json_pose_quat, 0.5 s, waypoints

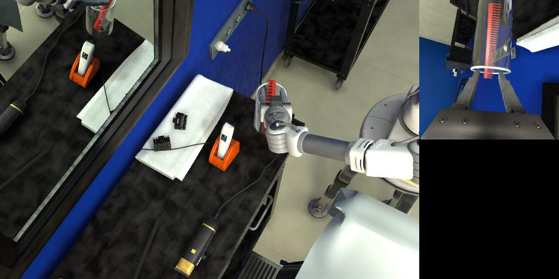R 427 160 183, 43 -75 -51, 87 50 0, 44. Camera 156 867 1321, 27 -38 -88, -86 -51 -5
{"arm": {"position": [0.427, 0.160, 0.183], "rotation": [0.430, 0.435, 0.751, -0.249], "gripper": 0.044}}

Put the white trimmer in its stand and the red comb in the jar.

{"arm": {"position": [0.406, 0.197, 0.267], "rotation": [0.429, 0.435, 0.753, -0.245]}}
